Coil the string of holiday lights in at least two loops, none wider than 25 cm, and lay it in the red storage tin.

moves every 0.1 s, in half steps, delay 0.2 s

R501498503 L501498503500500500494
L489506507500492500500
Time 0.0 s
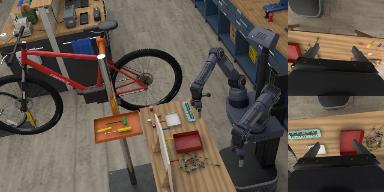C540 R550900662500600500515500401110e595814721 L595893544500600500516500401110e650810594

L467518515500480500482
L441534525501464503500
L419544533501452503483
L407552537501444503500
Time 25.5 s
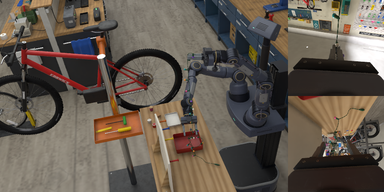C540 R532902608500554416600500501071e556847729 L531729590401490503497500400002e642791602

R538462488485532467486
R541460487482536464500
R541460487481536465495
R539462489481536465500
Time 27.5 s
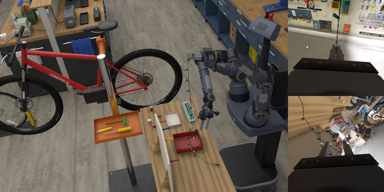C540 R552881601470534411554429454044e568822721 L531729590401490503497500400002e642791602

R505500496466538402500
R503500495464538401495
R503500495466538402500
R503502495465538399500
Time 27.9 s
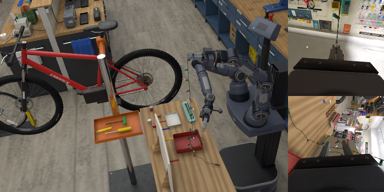C540 R553882600469535411490406467041e562832724 L531729590401490503497500400002e642791602

R502502492466538402500
R501504491466538402496
R499504490465540399500e479612497
R497502489465540399500e486618489
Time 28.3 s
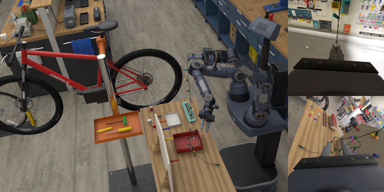C540 R553882598469535411424434500036e556848726 L531729590401490503497500400002e642791602

R496502488465538399500
R497504486466538405496
R495508481470534414500
R493510473476528432500
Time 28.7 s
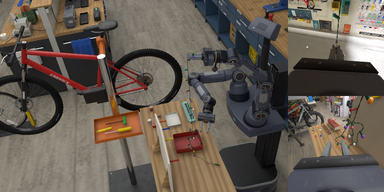C540 R552883595470535411406506534032e553871723 L531729590401490503497500400002e642791602

R489512463485516458500
R489514461495506485500
R489512468498502499500e507512469
R494510475499500502472
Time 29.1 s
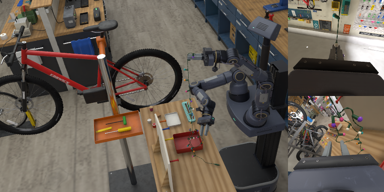C540 R550886589470535411430556546028e555886716 L531729590401490503497500400002e642791602

R496502488
hold
hold
hold
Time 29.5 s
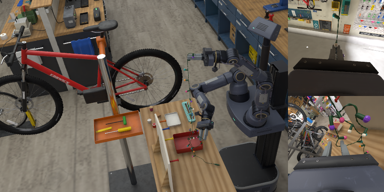C540 R548888583469535411431556546028e556887711 L531729590401490503497500400002e642791602

hold
hold
hold
hold
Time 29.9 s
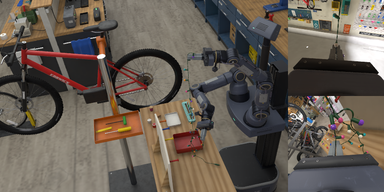C540 R548888584469535411431556546002e556887711 L531729590401490503497500400002e642791602

hold
hold
hold
hold
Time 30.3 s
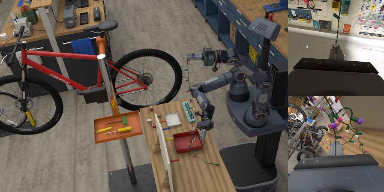C540 R548888584469535411431556546002e556887711 L531729590401490503497500400002e642791602

hold
hold
hold
hold
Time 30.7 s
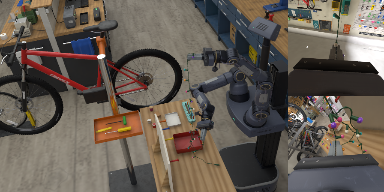C540 R548888584469535411431556546002e556887711 L531729590401490503497500400002e642791602

hold
hold
hold
hold
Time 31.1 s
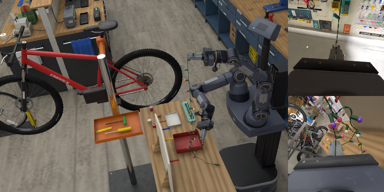C540 R548888584469535411431556546002e556887711 L531729590401490503497500400002e642791602

hold
hold
R502484513498494511500
R504468524495488523500
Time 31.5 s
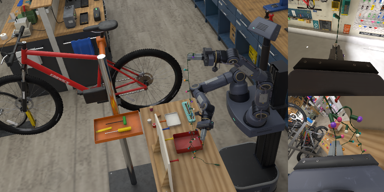C540 R548888584469535411431556546002e556887711 L531729590401490503497500400002e642791602

R507450535495478544500 L502498504
R511438539496470561500 L504498500
R511432539498466573500 L505498496
R513436533498466581500 L506498494499498502500
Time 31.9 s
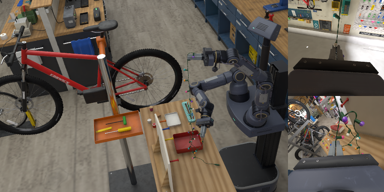C540 R548882587472528408419544538002e554884717 L531729590401490503497500400002e642791602

R511442528500468584500 L506498490499496502500
R509446524501472583500 L507498485501494503500
R508446521503474584500 L508496479501492503500
R507446519505474585500 L507498476499492502500
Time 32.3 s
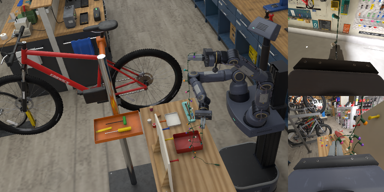C540 R551869594483514402402491516002e553866729 L531729588401489502499500400002e642791602

R505446515504476586500 L509498473499492502500
R503446514503478584500 L510498471501492503500
R503446511503480584500 L511496470501492503500
R503446511504482586500 L512496468499490502500
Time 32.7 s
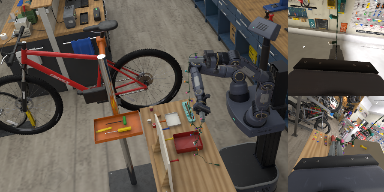C540 R552858598494510401425434498002e557846734 L532729583401488496504500400002e644791601

R503446511502482585500 L516496463498488503500
R501446510502482585500 L520498459500488504500
R499444506502482585500 L523498453500486504500
R498440503501482587500 L528498447498486503500
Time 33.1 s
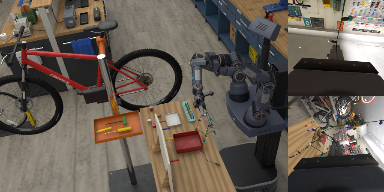C540 R552847600502511401479403488002e562833736 L534728575402486489511499401002e645791601

R495438501499482586500 L531496441497484505500
R493436500497482587500 L534496436499482506500
R494434499497482587500 L538496434498482508500
R493434500497484587500 L541496432496482507500
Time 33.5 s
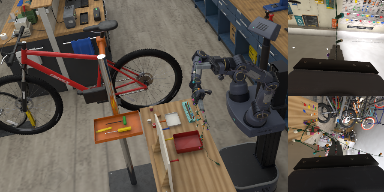C540 R551835601507516401542410489002e566827735 L539728564404483479521499402002e649792600

R491426499499484586500 L544496424496480507500
R485420502501486580500 L548494417498478508500
R479408504502490567500 L551494407497474510500
R473408507503496546500 L554496407497474510500
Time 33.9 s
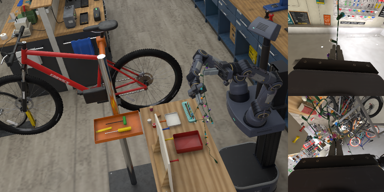C540 R548822600508519402588453498002e567824731 L547728548408477467534498406002e652792599

R468408514503500534500 L554496407497474510500
R467416524504504528500 L552496410497474510500
R464434548505508519500 L544496424496478507500
R462456571505510510500 L537496438497482505500
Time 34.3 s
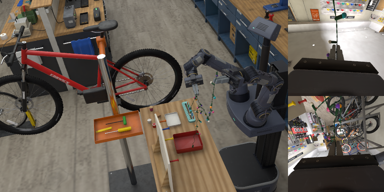C540 R543803601505524403599490502002e571818724 L558727528417470452551499414002e653792599

R462476582504510505500 L527494463498488503500
R465484582503510502500 L515498479
R470490573503510499500 L511498490499496502500
R476492563503508499500 L507498497
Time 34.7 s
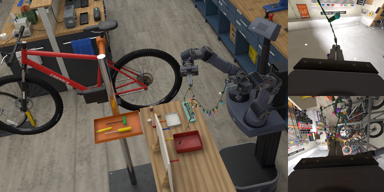C540 R534793614496528404600500496002e575814727 L565727514425466442561499421002e650793597

R481494551503506499500
R484496542 L503498502
R489496530500504500500
R494496522
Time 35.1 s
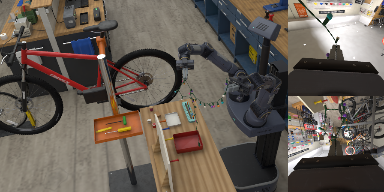C540 R529791627490530405599500490002e577812736 L566727513427466441563500422002e649793597

R499496513502502501500
hold
R503498502500500500500
hold
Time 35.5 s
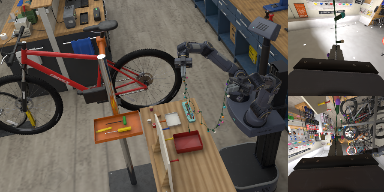C540 R526791631488531406599500488002e578812738 L566727512427466441563500422002e649793596

hold
hold
hold
L504498505
